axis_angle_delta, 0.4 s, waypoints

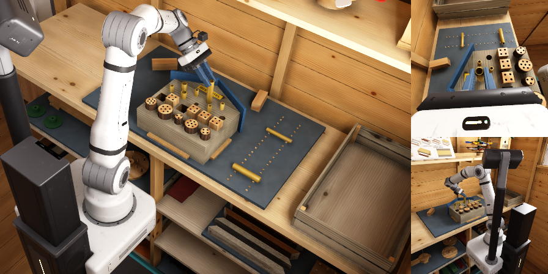R 528 -27 1070, 0 -70 -71, -100 -1 1, 19. Base. Camera -523 -658 2049, 60 36 -71, 58 -81 9

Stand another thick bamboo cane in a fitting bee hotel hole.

position: 0.0 0.0 -5.5; rotation: 0.77 0.60 0.22 0.1; gripper: 0.0
base: 0.0 0.0 0.0
